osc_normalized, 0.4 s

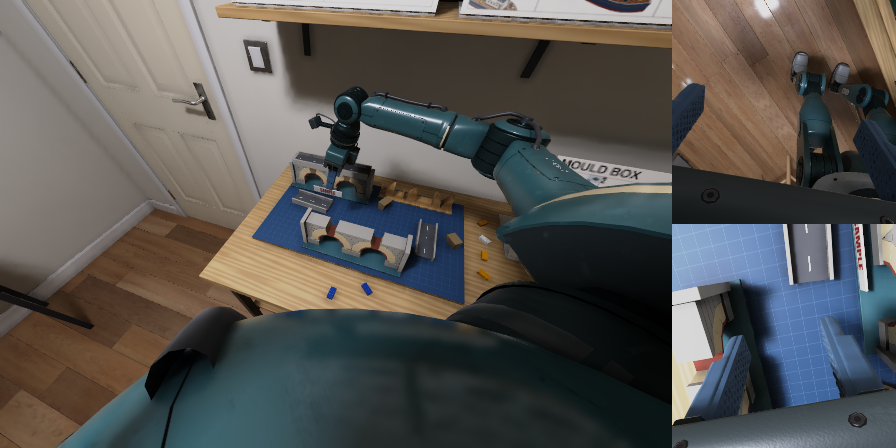R 557 -255 1001, 14 15 -98, 71 -71 0, 53. L 300 301 1193, 0 0 -100, 0 -100 0, 110. Base. Head -26 50. Camera 98 -34 1409, 57 -28 -77, -44 -90 0

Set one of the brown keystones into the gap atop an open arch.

[0.046, -0.066, -0.046, 0.036, -0.025, 0.001, 0.04, 0.000, 0.000, 0.000, 0.000, 0.000, 0.000, -1.00, 0.000, 0.000, 0.000, 0.000, 0.000]
